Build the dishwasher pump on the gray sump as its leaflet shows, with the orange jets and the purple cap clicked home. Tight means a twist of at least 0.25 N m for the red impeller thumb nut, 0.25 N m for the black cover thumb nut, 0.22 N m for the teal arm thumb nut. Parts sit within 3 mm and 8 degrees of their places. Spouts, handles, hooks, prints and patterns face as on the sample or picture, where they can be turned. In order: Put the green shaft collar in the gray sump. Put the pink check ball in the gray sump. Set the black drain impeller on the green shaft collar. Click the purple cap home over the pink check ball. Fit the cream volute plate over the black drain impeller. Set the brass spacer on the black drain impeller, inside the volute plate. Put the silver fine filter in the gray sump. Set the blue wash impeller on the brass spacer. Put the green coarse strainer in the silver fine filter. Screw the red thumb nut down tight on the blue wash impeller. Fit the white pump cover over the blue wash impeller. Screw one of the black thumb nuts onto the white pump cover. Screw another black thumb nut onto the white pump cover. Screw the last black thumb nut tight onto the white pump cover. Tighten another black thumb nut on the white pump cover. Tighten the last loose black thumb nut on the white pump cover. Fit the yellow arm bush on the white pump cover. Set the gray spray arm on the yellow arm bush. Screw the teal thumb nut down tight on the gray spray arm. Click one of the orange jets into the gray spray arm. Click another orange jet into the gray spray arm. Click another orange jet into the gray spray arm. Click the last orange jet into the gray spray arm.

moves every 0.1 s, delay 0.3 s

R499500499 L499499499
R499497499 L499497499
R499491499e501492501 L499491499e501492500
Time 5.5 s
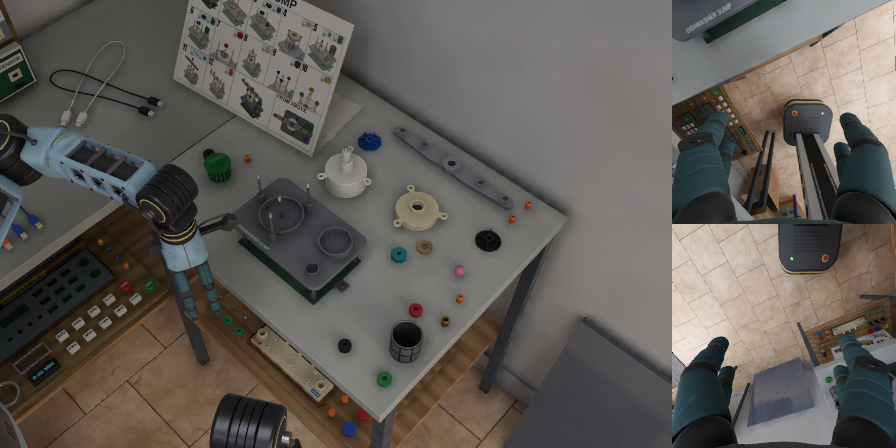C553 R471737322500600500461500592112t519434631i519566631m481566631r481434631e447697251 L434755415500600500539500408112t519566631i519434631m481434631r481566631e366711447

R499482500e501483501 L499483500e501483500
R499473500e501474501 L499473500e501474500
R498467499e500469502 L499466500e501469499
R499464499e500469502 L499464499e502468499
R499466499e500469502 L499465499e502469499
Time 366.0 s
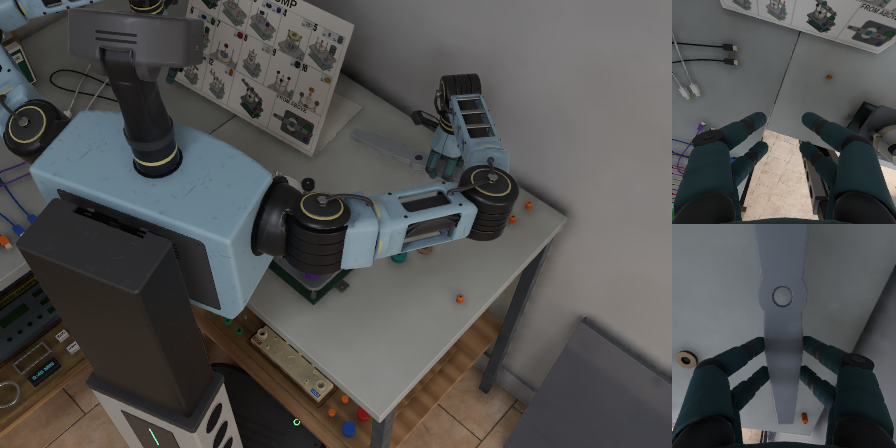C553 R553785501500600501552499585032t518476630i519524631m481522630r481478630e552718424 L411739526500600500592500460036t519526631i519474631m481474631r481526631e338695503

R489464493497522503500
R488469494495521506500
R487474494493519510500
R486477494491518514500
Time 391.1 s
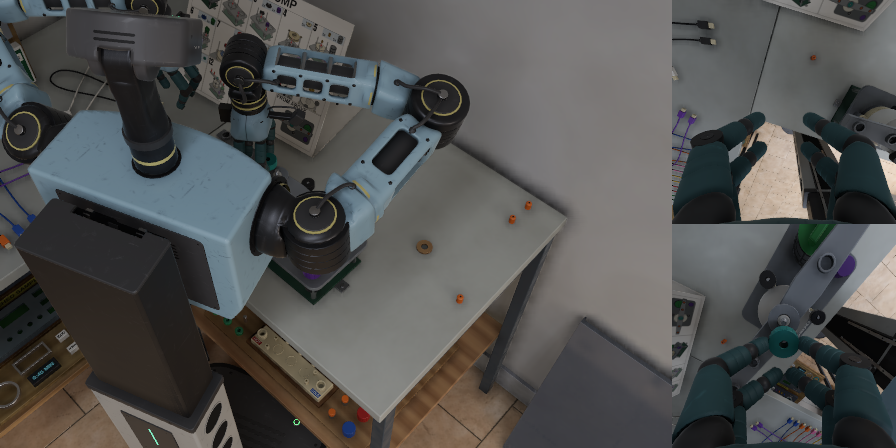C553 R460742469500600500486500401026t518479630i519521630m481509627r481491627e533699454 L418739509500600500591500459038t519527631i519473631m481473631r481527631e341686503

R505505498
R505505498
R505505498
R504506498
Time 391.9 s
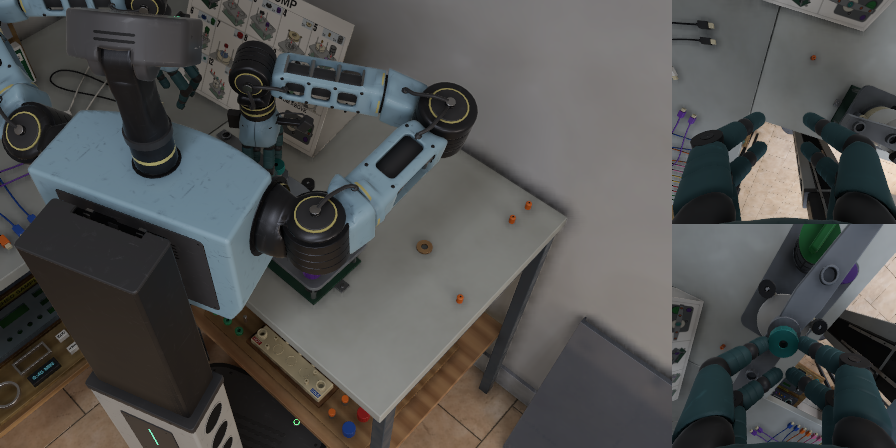C553 R463745469500600500486500401026t518478631i519520630m481509627r481491627e536701451 L418739509500600500591500459038t519527631i519473631m481473631r481527631e341686503

hold
hold
Rt500506498i500491497
Rt500502499i500497499
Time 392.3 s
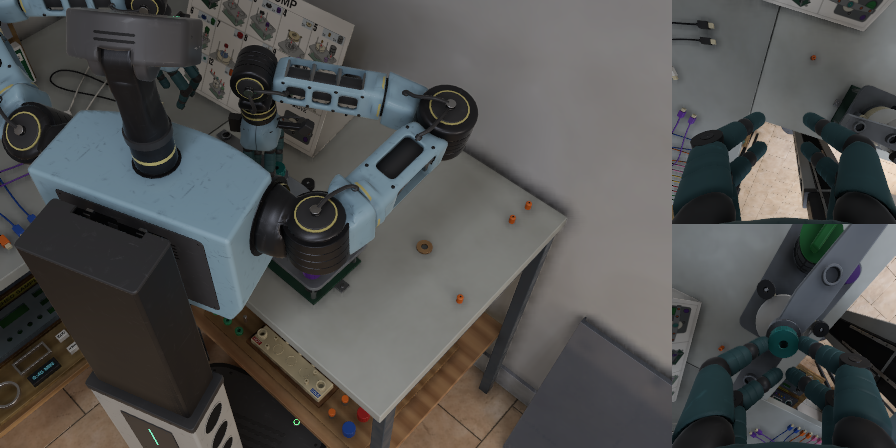C553 R463747469500600500486500401026t518479631i519521630m481509627r481491627e536702451 L418739509500600500591500459038t519527631i519473631m481473631r481527631e341686503

Rt500499500i500501500m500501500r500499500
Rt500496500i500503500m500503500r500497500
Rm500504500r500496500
Ri500502500
R499500498t500500501i500501500m500506501r500494501
R491500498500496500500m500508503r500492503
R483501496500492500500m500509503r500491503
R483500486500489500500i500500501m500508503r500492503
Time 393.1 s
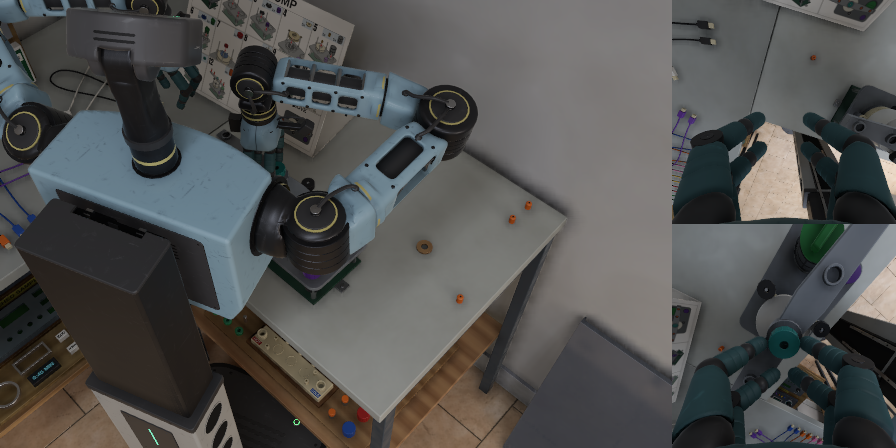C553 R463747469500600500486500401033t518475631i519524630m481513627r481487627e536702451 L418739509500600500591500459038t519527631i519473631m481473631r481527631e341686503

R491500477501489500500
R505500483501491500500
R519500494500493501500m500502500
R528500497t500502499r500499500
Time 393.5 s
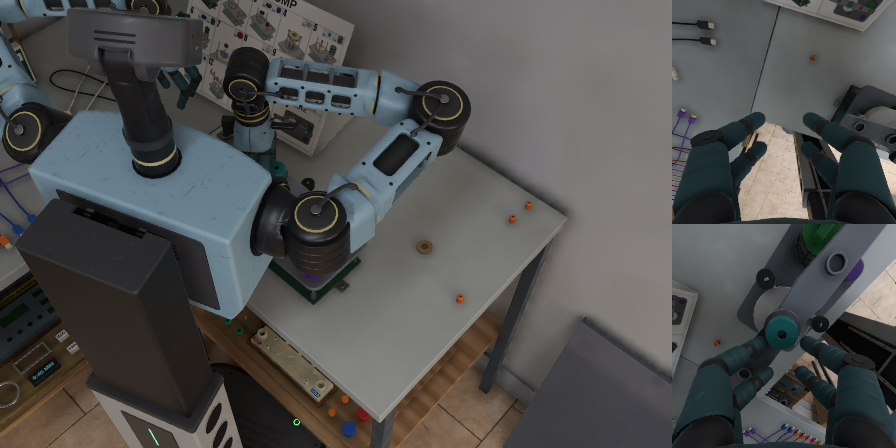C553 R459747467501600500494500400033t518475632i519525631m481522630r481478630e533702454 L418739509500600500591500459038t519527631i519473631m481473631r481527631e341686503

R533500495r500499500
R527501510t502507498
R514500528t502511498
R495500526500501499500t501509498
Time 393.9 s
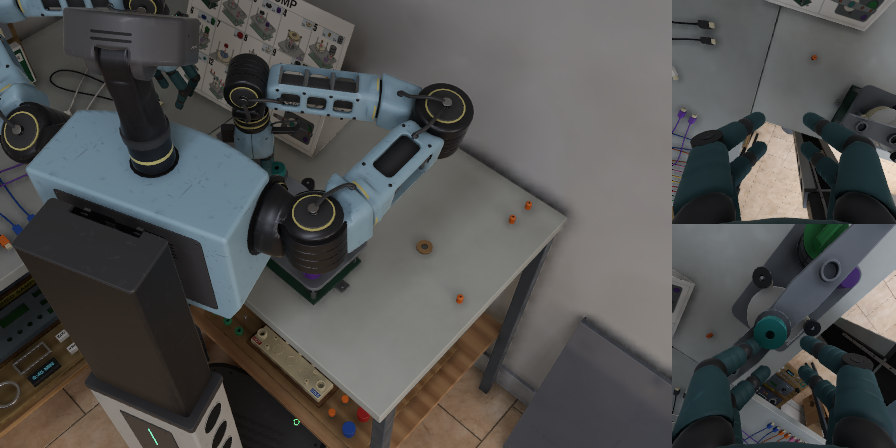C553 R463747465500600500502500400040t517468632i519524631m481524631r481476631e539703448 L417739509501600500591499459038t519527631i519473631m481473631r481527631e342686503

R480500513t500501500
R472500506t499498501
R470500504i500497499
R477500487i500492498
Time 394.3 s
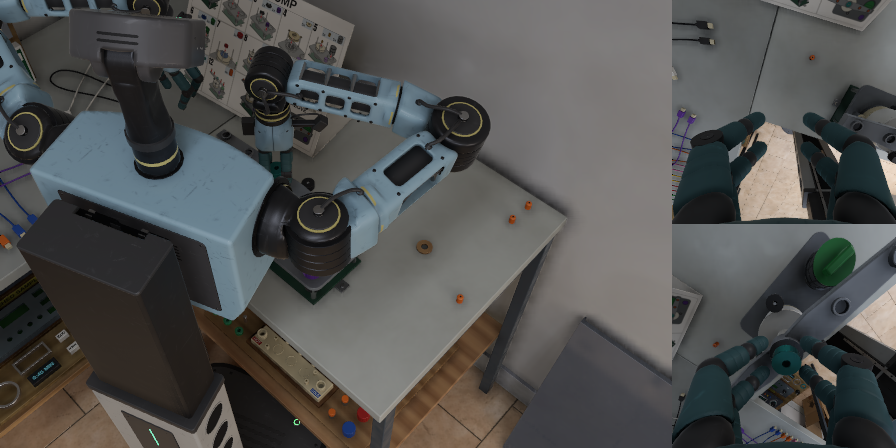C553 R467747471500600500502500400030t519478630i519525631m481525631r481476631e538703449 L418739508500600500591500459038t519527631i519473631m481473631r481527631e342686503

R488500468i500489498
R505500470i500491498
R519499484i500498500
R528500492i500501500
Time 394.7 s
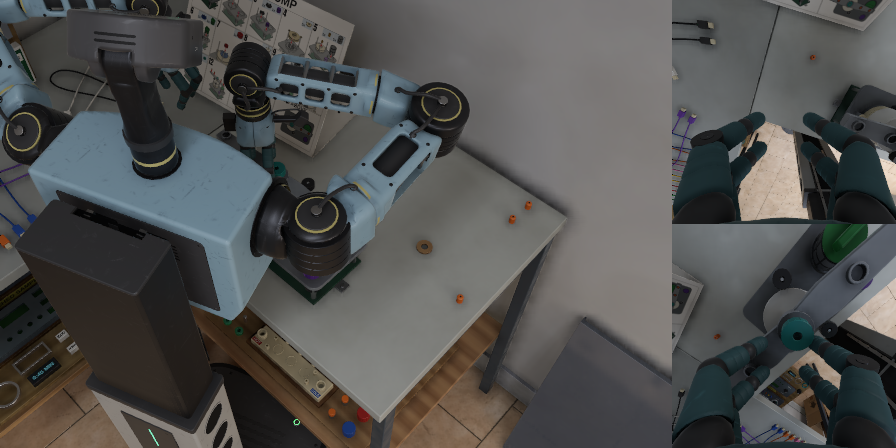C553 R459748470501600500501500400036t518476631i519528631m481525631r481476631e533703454 L418739509500600500591500459038t519527631i519473631m481473631r481527631e342686503

R531500494i500502501
R525500510t501507498
R514500528t501511498
R496500526t501509498
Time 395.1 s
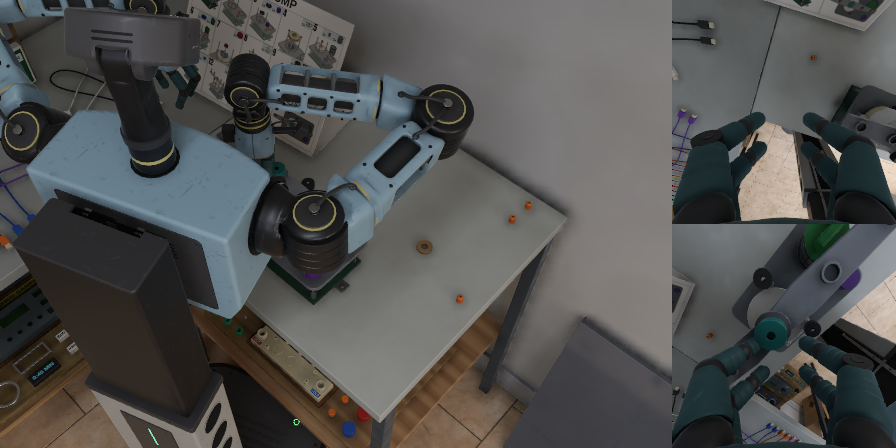C553 R463747465500600501502501400040t517468632i519524631m481525631r481476631e539703449 L417739509500600500591499459038t519527631i519473631m481473631r481527631e341686503

R481500513t500502500
R472500506t500498501
R470500504
R477500487i500492498
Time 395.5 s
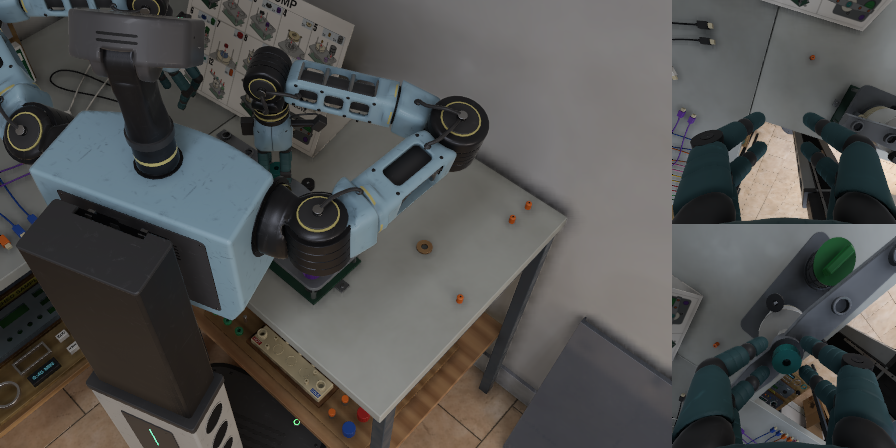C553 R467748471500600500502500400031t519478630i519525631m481525631r481476631e538704449 L418739508500600500591500459038t519527631i519473631m481473631r481527631e342686503

R488500468i500489498
R505500470i500491498
R519500484i500498500
R528500492
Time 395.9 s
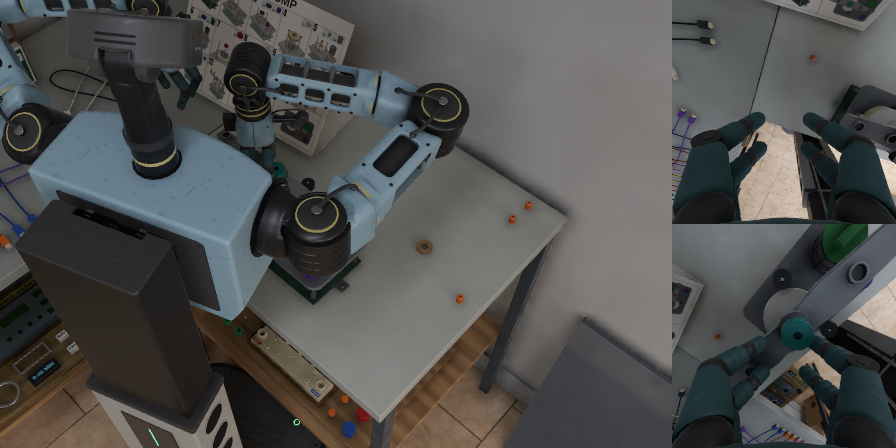C553 R460748471501600500501500400039t519475631i519530632m481525631r481476631e533703454 L418739508500600500591500459038t519527631i519473631m481473631r481527631e342686503

R531500494i500502500
R525500510t501507498i500501500
R513500528t501511498
R496500526t500509498
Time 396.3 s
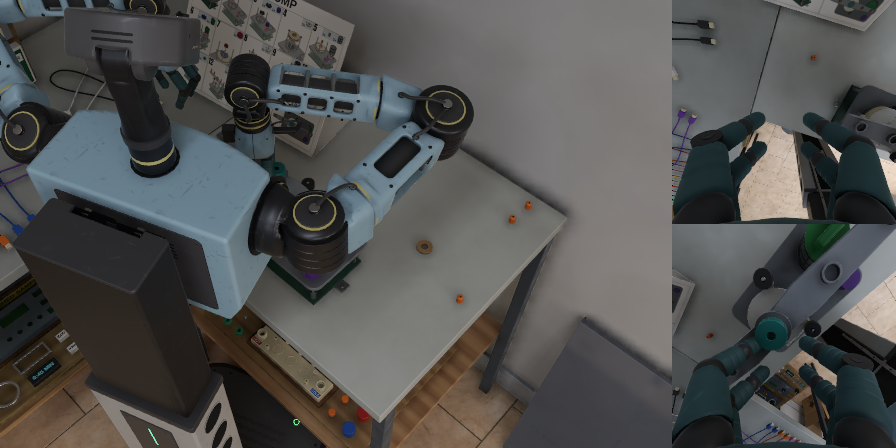C553 R463747465500600501502501400040t518468632i519524631m481525631r481476631e539704449 L417739509500600500591499459038t519527631i519473631m481473631r481527631e341686503

R482500513t500502500
R473500506t500498500
R470499504t500497501i500497500
R476500487i500492499
